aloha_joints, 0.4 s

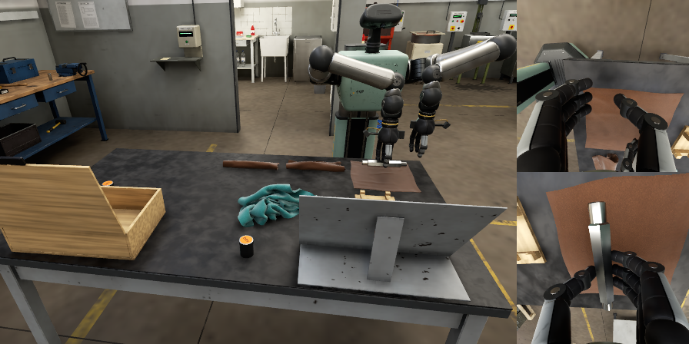R joints 111 11 -110 100 -71 11 6, 518 -11 75, 12 0 -99, -99 12 -12, 18, tips 0 -17 144, 23 19 146, 0 19 147, -23 19 146. L joints 120 34 -116 124 -70 16 -10, 433 149 87, -1 0 -100, 99 -13 -1, 32, tips 0 26 145, 23 -24 146, 0 -24 147, -23 -24 146. Torso joints 689. Base. Camera 1741 -428 666, -88 -7 -46, -6 100 -3
[2.090, 0.592, -2.020, 2.166, -1.220, 0.278, -0.176, 0.25, 0.000, 0.026, 0.145, 0.023, -0.024, 0.146, 0.000, -0.024, 0.147, -0.023, -0.024, 0.146, 1.944, 0.195, -1.919, 1.754, -1.236, 0.185, 0.099, 0.14, 0.000, -0.017, 0.144, 0.023, 0.019, 0.146, 0.000, 0.019, 0.147, -0.023, 0.019, 0.146, 0.689, 0.000, 0.000, 0.000]

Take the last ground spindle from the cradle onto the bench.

[2.088, 0.591, -2.020, 2.165, -1.219, 0.276, -0.176, 0.25, 0.000, 0.026, 0.145, 0.023, -0.025, 0.147, 0.000, -0.023, 0.146, -0.023, -0.024, 0.146, 1.935, 0.173, -1.959, 1.852, -1.168, 0.182, 0.214, 0.03, 0.000, 0.010, 0.130, 0.023, 0.001, 0.140, 0.000, 0.004, 0.141, -0.023, 0.005, 0.141, 0.690, 0.000, 0.000, 0.000]
